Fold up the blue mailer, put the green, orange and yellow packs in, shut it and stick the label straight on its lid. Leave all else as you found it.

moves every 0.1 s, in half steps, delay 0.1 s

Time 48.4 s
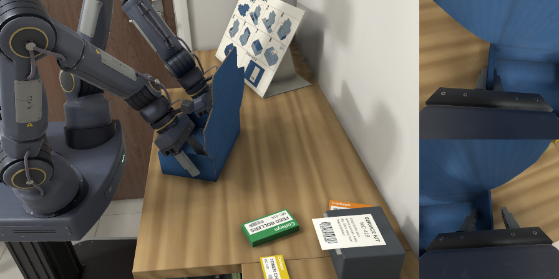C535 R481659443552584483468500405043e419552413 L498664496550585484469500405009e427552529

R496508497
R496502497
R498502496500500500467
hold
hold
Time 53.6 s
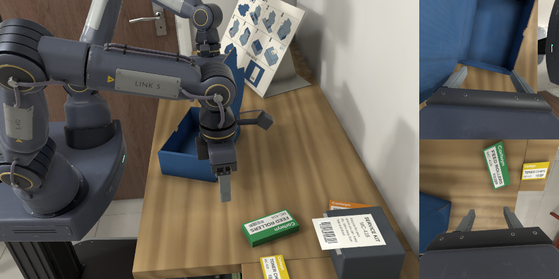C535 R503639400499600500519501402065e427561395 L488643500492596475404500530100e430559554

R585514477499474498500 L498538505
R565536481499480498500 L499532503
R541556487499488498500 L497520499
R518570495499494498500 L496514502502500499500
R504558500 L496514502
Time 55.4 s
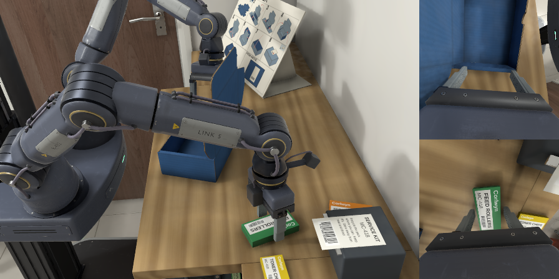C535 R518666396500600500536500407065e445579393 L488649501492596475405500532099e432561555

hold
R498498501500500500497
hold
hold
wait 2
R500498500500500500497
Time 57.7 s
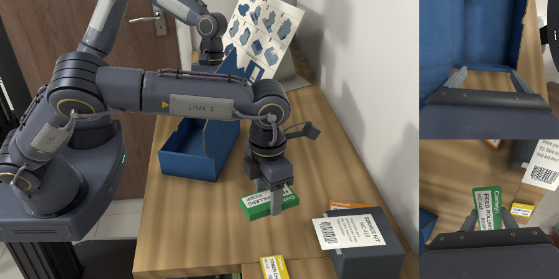C535 R513641397500600500529500404054e438570394 L488649501492596475405500532099e432561555

R415460518500538500500
R404486519498544501500
R398498525501542502500
R398500529501534502500
R401500530500518500500
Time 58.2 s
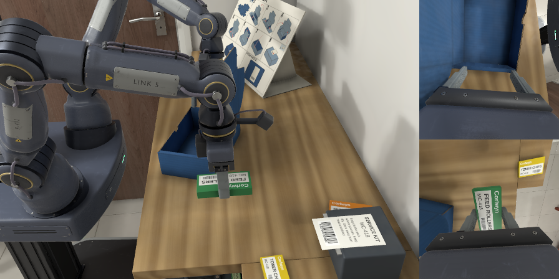C535 R490638403500600500496500400054e416555395 L488649501492596475405500532099e433561555

R398498534
R401498535
R403498540501500502500
R424498556501502502500
R445498576501506502500
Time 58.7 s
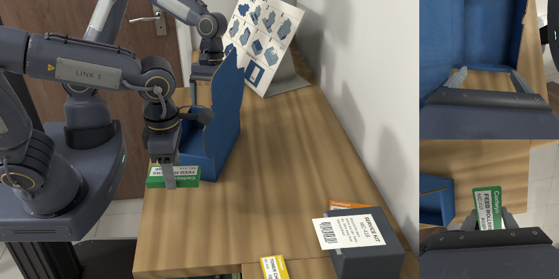C535 R465638414501600500493500400054e394549396 L488648501492596475405500532099e433561554

R484500590501510502500
R517500595500512500500
R532500599500512500500
R535498599501512502500
R536498601501512502500
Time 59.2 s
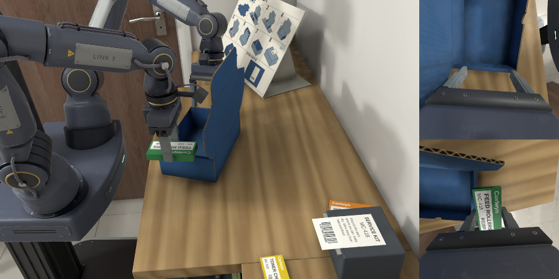C535 R469638443499600500481500402054e407550401 L488649501492596475405500532099e433561554

R535498597500512500500
R535498597501512497500
R535500599502512499500
R534500598502512499500
R533504591502512499500
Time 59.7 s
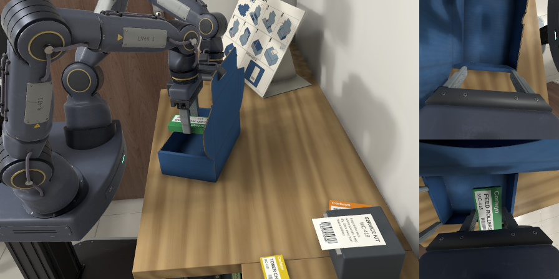C535 R479638470500600500470500405054e424554416 L488648501492596475405500532099e433561555

R525524568500510500500e548524547
R515540546500506500500e540524533
R507530521
R501510506
hold
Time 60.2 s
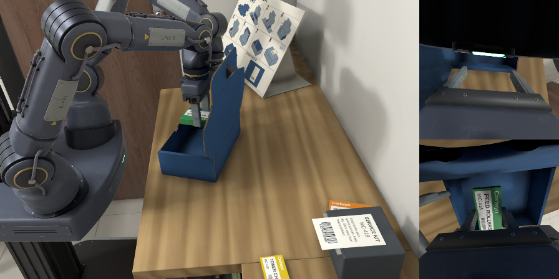C535 R482644478500600500466500406054e433559424 L488648501492596475405500532099e433561555

hold
hold
hold
R498498496
hold
hold
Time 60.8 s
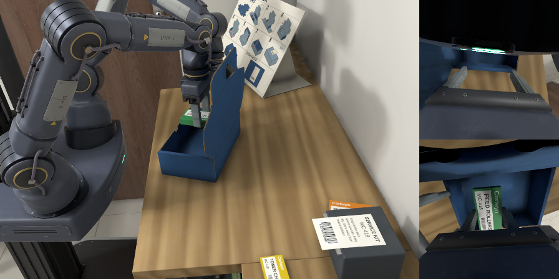C535 R482644478500600500466500406054e432558424 L488649501492596475405500532099e433561555

hold
R498534501
R498568501
R499576498
R499570498
R499554498
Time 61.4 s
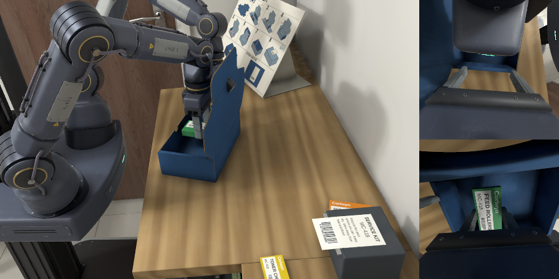C535 R482657478500600500466500406054e437562426 L488649501492596475405500532099e433561555

R497540499
R500518500
R498504501500500500509
R499498498
hold
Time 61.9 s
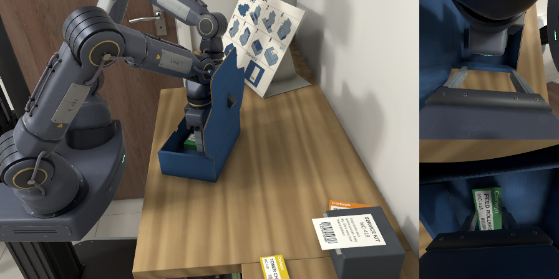C535 R482664478500600500466500406054e439564428 L488649501492596475405500532099e433561555

hold
hold
hold
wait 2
R498458501
R498414501
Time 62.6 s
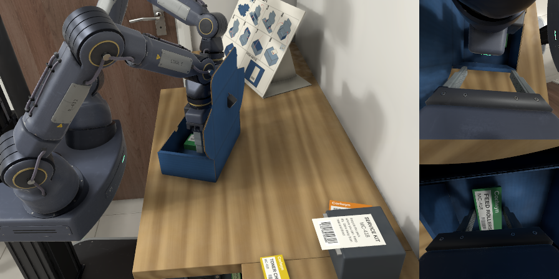C535 R482661478500600500466500406063e438563427 L488649501491596475405500532099e433561555

R497396499
R494404489499500498500
R486430460499500494500
R475462427497500490500
R467482404496500488500
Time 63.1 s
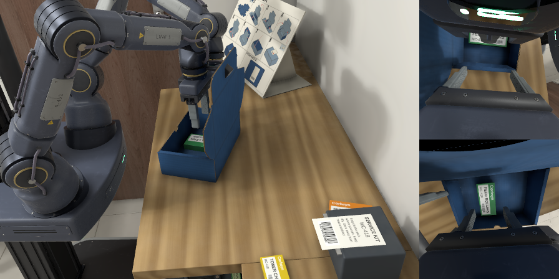C535 R479640470504600499466500406063e425554418 L488649501491596475405500532099e433561555

R465492396496498488500
R465498396496498488500
R464500399496498488500
R464498397493498488500
R465498396493500488500
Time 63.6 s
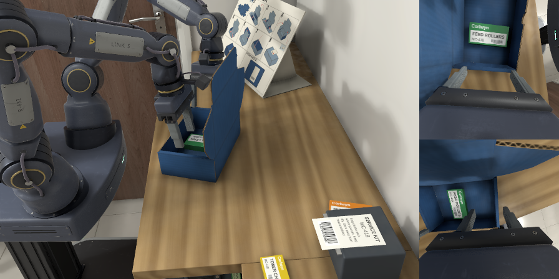C535 R470639442516599495468501405063e403549403 L488649501492596475405500532099e433561555

R465496396495500487500
R469496399495498487500
R489498402494498489500
R518498407495500491500
R555498425497500495500
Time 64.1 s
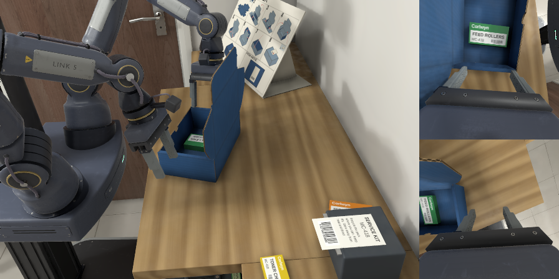C535 R466639414527596492469501405063e384549396 L488648501492596475405500532099e433561554

R586498448
R599500461
R603500464
R601498464
R600498467
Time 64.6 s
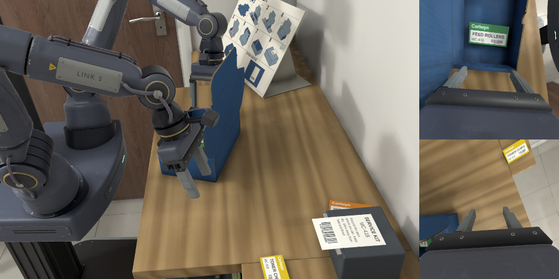C535 R489639403527596492469500405063e405551397 L488649501492596475405500532099e433561555

R603500472
R606502482500500496500
R608502499497500490500e582538504
R609504513495498487500
R609506522494498485500
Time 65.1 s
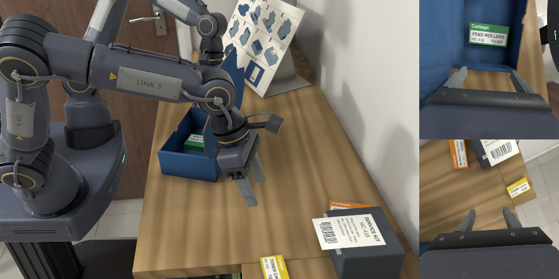C535 R521640398532594490470500405063e428560399 L488649501492596475405500532099e433561555

R609506530496498484500
R607506531496498484500
R605508531494498485500
R591524522496498488500
R577542513498500492500
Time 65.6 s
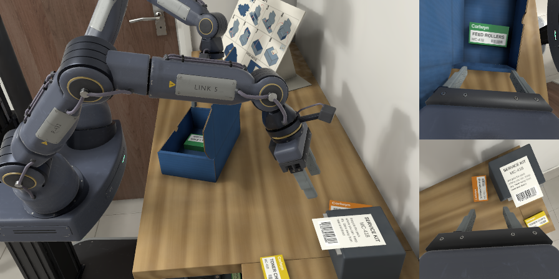C535 R547642404542590487471500404063e447575407 L488648501492596475405500532099e432561555

R559558500499500494500
R541562496
R520540496
hold
hold
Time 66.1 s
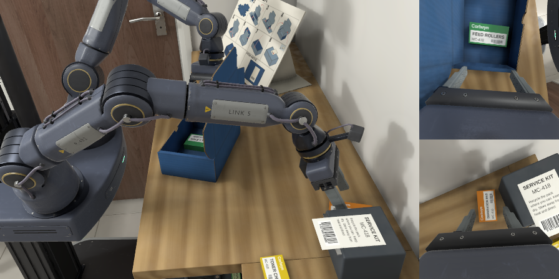C535 R559655404545588486472500404063e456586408 L488649501492596475405500532099e432561555

hold
hold
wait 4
R499498503
hold
hold
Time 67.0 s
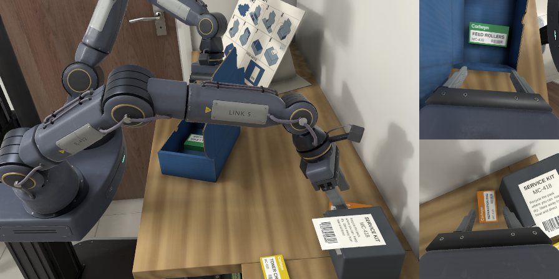C535 R559655404545588486472500404063e456586408 L488649501492596475405500532099e432561555

hold
R510520502
R521540505500498500500
R523546501
R520538496
R512522496
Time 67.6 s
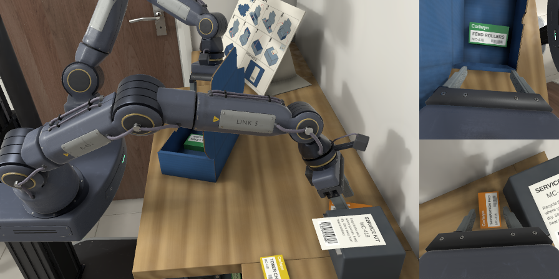C535 R564664404545588487472500404063e461595410 L488649501492596475405500532099e432561555

hold
R498498501
R498498501500500500497
hold
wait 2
R497500499500500500497
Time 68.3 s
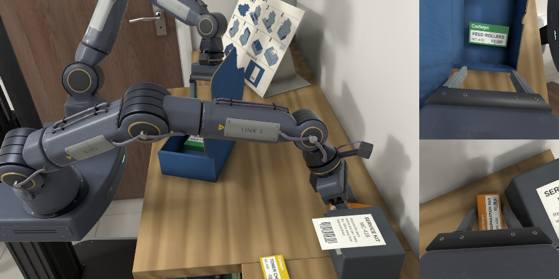C535 R564665404545588487472500404060e461596410 L488649501492596475405500532099e432561555

hold
R500498500500500500497
hold
R498498501500500500497
hold
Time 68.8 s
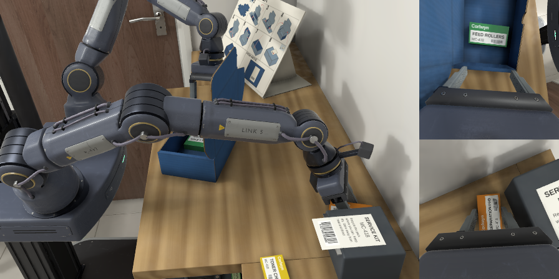C535 R564665404545588487472500404052e461596410 L488649501492596475405500532099e432561555

R497498499500500500497
hold
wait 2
R480462506
R463426511
R456410514
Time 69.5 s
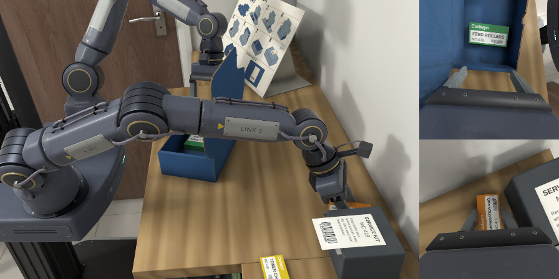C535 R562659405545588487472500404051e457588409 L488649501492596475405500532099e432561555

R455418513500500500500
R446422508
R434432499
R419450489
R406472477500502500500
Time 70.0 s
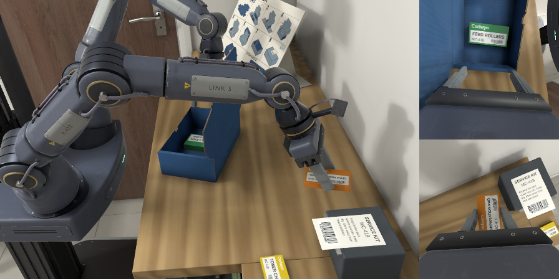C535 R547639407546588487472500404051e441568407 L488649501492596475405500532099e433561555

R403490470500504500500
R398496466
R398500470501502502500e418460469
R397500476
R396500492501502502500
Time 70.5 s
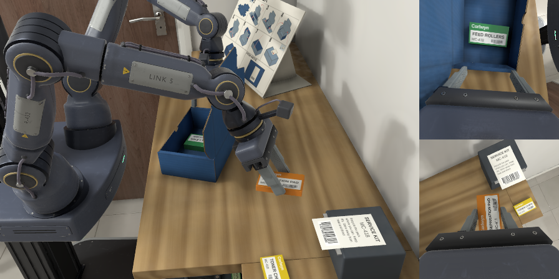C535 R520637399545588486470500405051e418555399 L488649501492596475405500532099e433561555

R395498506
R395498520
R400500528
R401500535
R401500535
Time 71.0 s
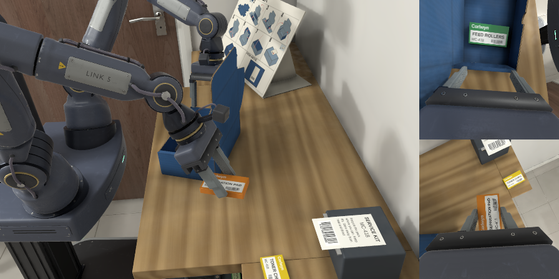C535 R492637403545588486469501405051e395549398 L488649501492596475405500532099e433561555

R401500535
R407498538
R421498556
R442500574
R481500587
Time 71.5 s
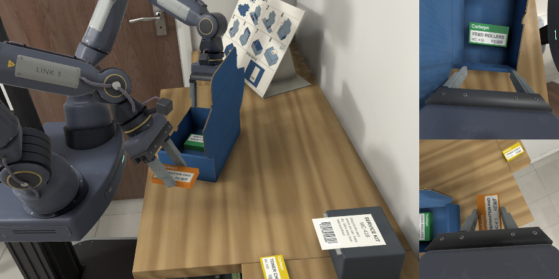C535 R467637417545588486469500405051e378550394 L488649501492596475405500532099e433561554

R513498597498502501500
R531500601
R533500600
R534500602
R532500599
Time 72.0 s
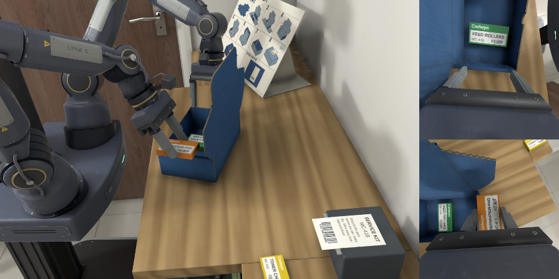C535 R473637441545588484468499405051e400548404 L488649501492596475405500532099e433561554

R532500599502502499500
R533498600
R532498599
R529504593
R522524572
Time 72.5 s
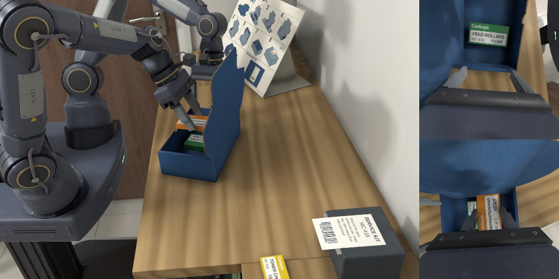C535 R482637471544588484467500406051e418551421 L488649501492596475405500532099e433561554

R514540547
R506530520
hold
hold
hold
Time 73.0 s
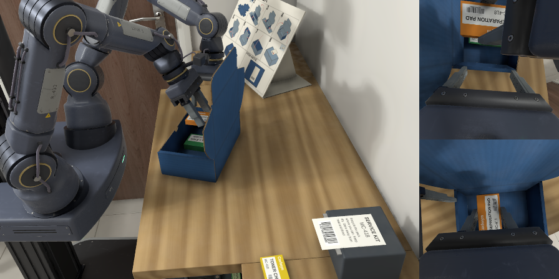C535 R485643477545588485467500405051e423553428 L488649501492596475405500532099e433561555

hold
hold
R498528501
R498556501
R497562499
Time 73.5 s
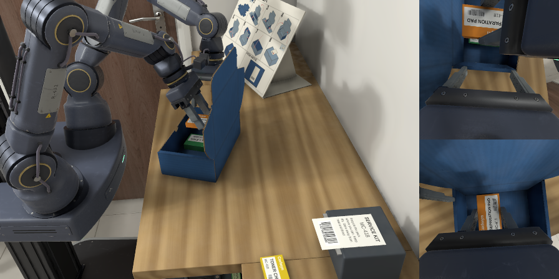C535 R485649477545588485467500405051e425554430 L488649501491596475405500532099e433561555

R497552499
R497540499
R498530501
R499516498
R499504498501500502510
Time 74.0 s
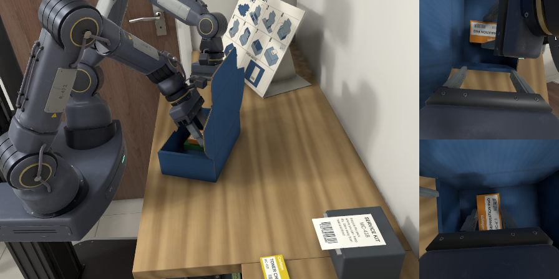C535 R485659477545588485468500405051e429557434 L488649501491596475405500532099e433561555

hold
hold
hold
hold
hold
R499456498
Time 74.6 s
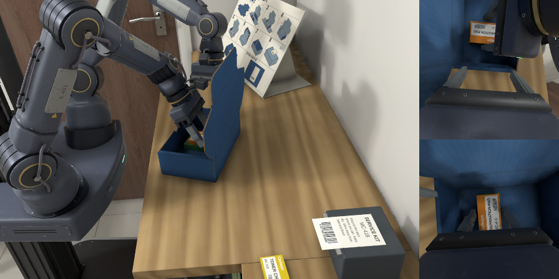C535 R485659477544589485467500405061e429557434 L488649501491596475405500532099e433561555

R498416496500502500496
R493406488501504502500
R488418473505508504500
R477448440507518510500
R464480411510526515500
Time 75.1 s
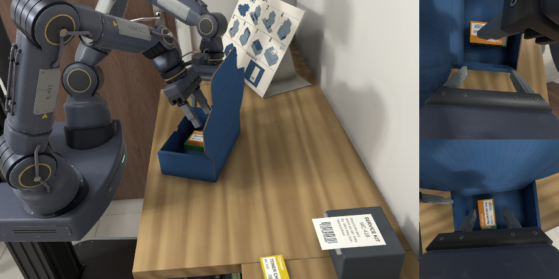C535 R481639468538591485458502409057e419551422 L488649501491596475405500532099e433561554

R460498399514530518500
R458500395515532519500
R456502396515532519500
R458500400514530518500
R459500402514530518500
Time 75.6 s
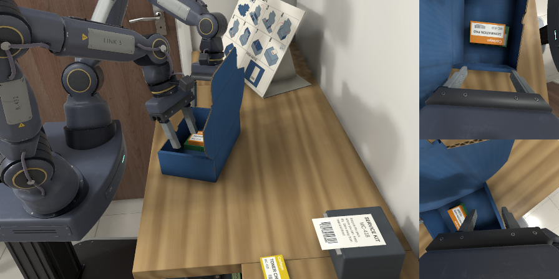C535 R470639440518598490434505425057e404549404 L488649501492596475405500532099e433561555

R460500399512532518500
R462498398512532518500
R467498400514532518500
R493500402512530514500
R527500406507528510500
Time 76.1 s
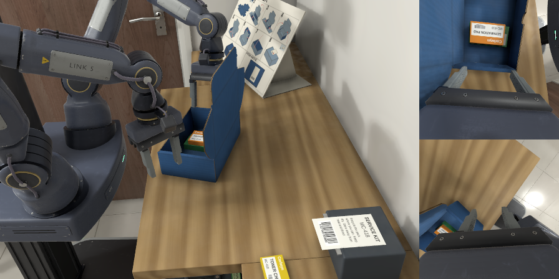C535 R464639413502600500414501448057e393549397 L488649501492596475405500532099e433561555

R556500418503524505500
R576500426499520503500
R583500431498518501500
R583500435499518498500
R584500433499520498500
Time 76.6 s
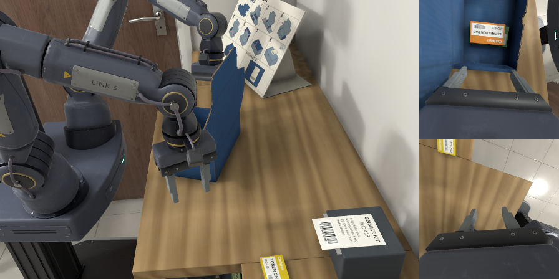C535 R483639395500600501407500464057e410553397 L488649501492596475405500532099e433561555

R583498434497518499500
R583498435499518498500e577542487
R583500435499520498500e577550484
R583500434499520498500
R581504435499518498500
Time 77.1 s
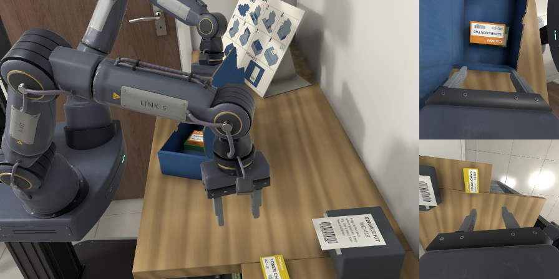C535 R508639375500600500401500483057e431565393 L488649501492596475405500532099e433561555

R569524443499516498500
R553546458499512498500
R529562478499506498500
R510568493
R500542500
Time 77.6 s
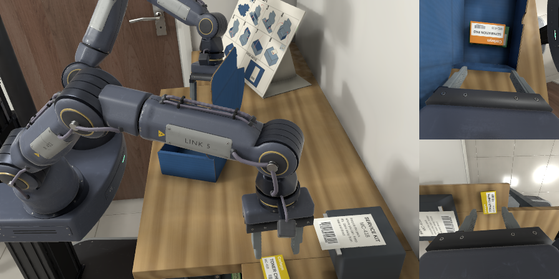C535 R518652367500600500400500490057e444579390 L488649501492596475405500532099e432561555

R497514504
R499498503
hold
hold
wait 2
R497522504500498500500
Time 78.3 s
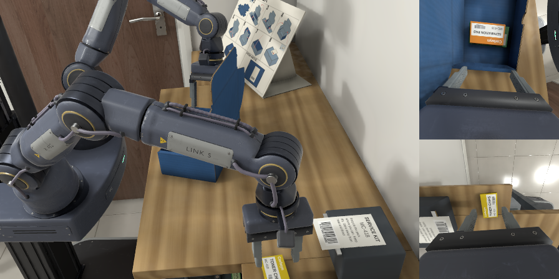C535 R518655367501600500401501490057e444579390 L488649501492596475405500532099e432561555

R498544505
R498552505
R499544503
R498526501
hold
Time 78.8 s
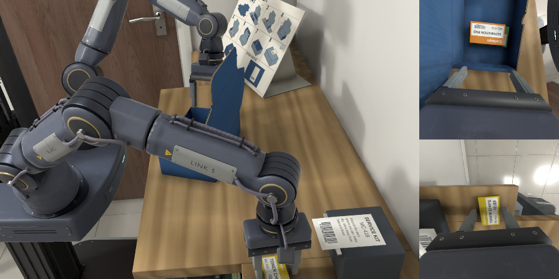C535 R518666368500600500401500489057e446582390 L488649501492596475405500532099e432561555

hold
R498498501500500500497
R498498501500500500496
hold
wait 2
R498498501500500500497
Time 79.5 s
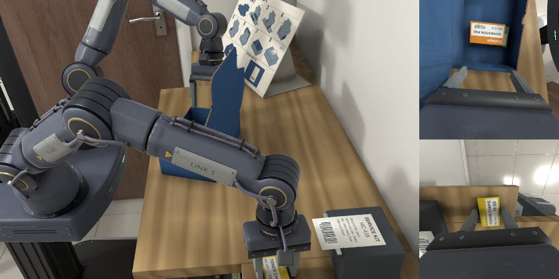C535 R518666368500600500401500489053e446582390 L488649501492596475405500532099e432561555

hold
R498498501500500500497
hold
R500498500500500500497
hold
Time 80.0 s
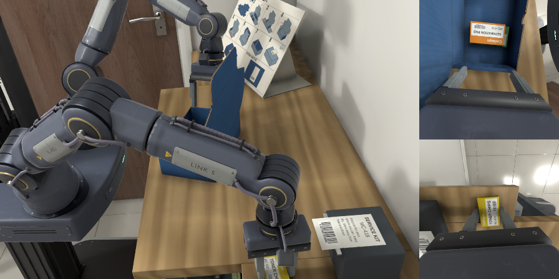C535 R518665368500600500401500489045e446582390 L488649501492596475405500532099e432561555

R498500501500500500497
hold
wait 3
R498458501
R498416501
R497396504
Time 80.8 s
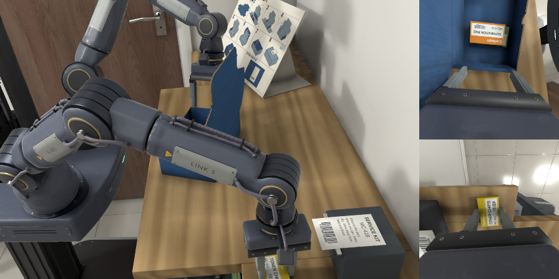C535 R518657368500600500401500489044e445579391 L488649501492596475405500532099e432561555

R491404509500498500500
R468418526500490500500
R444438543500480500500
R426464557500474500500
R417486566498472501500
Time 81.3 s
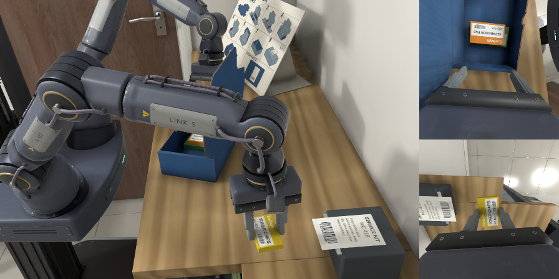C535 R509638374501600500402501479044e432565394 L488649501492596475405500532099e433561555

R414498568500472500500
R412498569501472502500
R412498569501472502500
R414500568501470502500
R414500568500470500500
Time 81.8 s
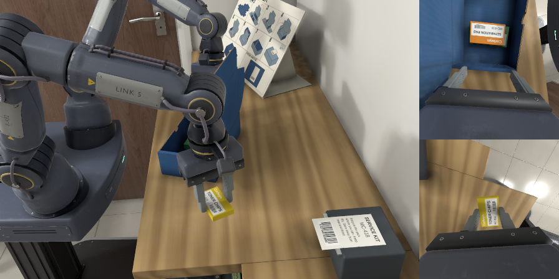C535 R486638393500600500411500454044e410553396 L488649501492596475405500532099e433561555

R412498569500472500500
R417498569501472502500
R423500573501472502500
R446500585501470502500
R475498597501468502500
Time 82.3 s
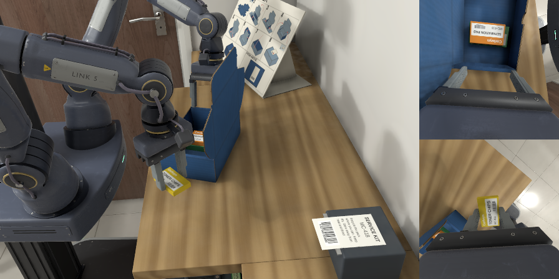C535 R465638412501600500427500432044e394549397 L488649501492596475405500532099e433561554

R505498604501468502500
R526500604500470500500
R536500603500472500500
R536498603500472500500
R534498602502472499500e572514534
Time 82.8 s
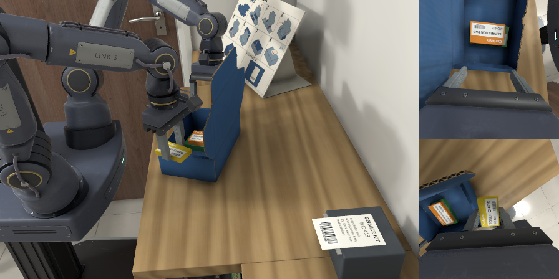C535 R469638440500600499449499414044e409550404 L488649501492596475405500532099e433561554

R532504599502472499500
R527524576502478499500
R517540550500486500500
R507530521
R501512506502498499500
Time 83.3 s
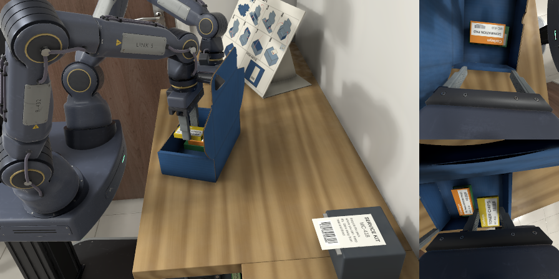C535 R476643460500600499467499406044e423554412 L488649501491596475405500532099e433561555

hold
hold
R497534499
R497568499
R499576498
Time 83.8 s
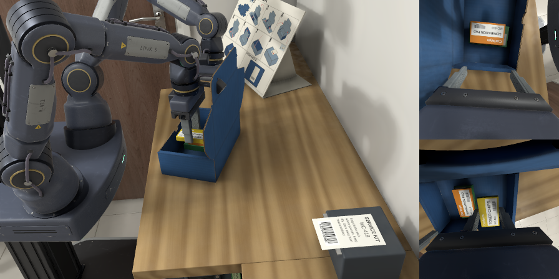C535 R476649460500600500468500405044e426555413 L488649501492596475405500532099e433561555

R500568500
R498554501
R497538499
R497518499
R499506498500500500510
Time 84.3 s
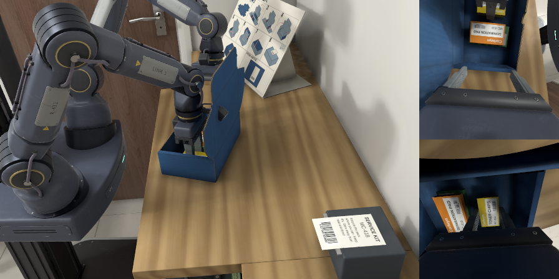C535 R476664460500600500468500405044e432559416 L488649501492596475405500532099e433561555

hold
R500498500
hold
hold
hold
